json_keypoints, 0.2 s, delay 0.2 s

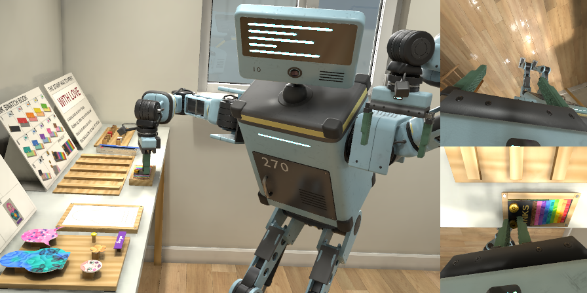R 262 -469 853, 1 0 -100, -60 -80 -1, 16. L 327 338 1135, 0 0 -100, 0 -100 0, 110. Base. Camera 1310 581 1378, -78 -56 -28, -59 80 7
{"right": {"points": [261.3, -469.5, 973.4, 272.9, -455.0, 853.5, 251.4, -483.7, 853.3]}, "left": {"points": [326.9, 338.5, 1255.0, 326.9, 273.3, 1135.1, 326.9, 403.3, 1134.9]}, "base": [0.0, 0.0, 0.000]}

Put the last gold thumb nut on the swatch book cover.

{"right": {"points": [260.2, -471.5, 973.5, 273.8, -470.7, 853.6, 247.6, -470.6, 853.5]}, "left": {"points": [326.7, 338.5, 1255.0, 326.7, 273.3, 1135.2, 326.7, 403.3, 1134.9]}, "base": [-0.2, -0.1, 0.000]}
